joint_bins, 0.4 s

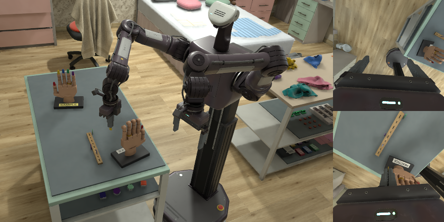R joints 115 29 -121 85 -73 23 33, 555 -184 1057, 1 0 -100, -94 -34 -1, 1. L joints 147 24 -140 81 -84 52 126, 526 245 1266, 0 0 -100, 0 -100 0, 110. Torso joints 800. Base. Camera 1215 741 1978, -60 -54 -59, -71 69 10

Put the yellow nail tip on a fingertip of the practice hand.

179 135 120 190 133 151 50 1 128 128 128 128 128 128 128 255 128 128 128 128
